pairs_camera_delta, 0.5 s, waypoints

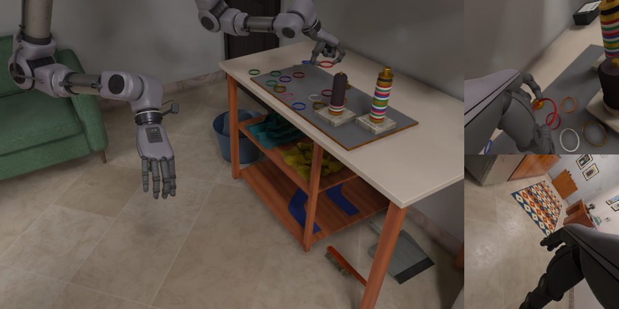R -179 62 934, -16 87 46, 49 47 -73, 96, tips 15 -12 123, 26 105 124, 5 106 125, -16 106 122, -40 102 103. L 331 -317 1333, 4 80 60, -96 19 -19, 28, tips 15 -17 108, 23 -75 110, 5 -44 67, -12 -41 60, -27 -39 55. Base. Camera 1363, -4 -80 -59

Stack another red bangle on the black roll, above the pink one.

R: position x=+0 y=+0 z=+0 rotation rx=+0.1 ry=+0.0 rz=+0.0 thumb thumb_x=+0 thumb_y=+0 thumb_z=+0 index index_x=+0 index_y=+0 index_z=+0 middle middle_x=+0 middle_y=+0 middle_z=+0 ring ring_x=+0 ring_y=+0 ring_z=+0 little little_x=+0 little_y=+0 little_z=+0 | L: position x=+17 y=+29 z=-103 rotation rx=+0.0 ry=+0.0 rz=+0.1 grip=-15 thumb thumb_x=+1 thumb_y=-4 thumb_z=-1 index index_x=+0 index_y=+4 index_z=-1 middle middle_x=+0 middle_y=+0 middle_z=+0 ring ring_x=+0 ring_y=+0 ring_z=+0 little little_x=+0 little_y=+0 little_z=+0 | base forward=+0 left=+0 turn_left=+0.0
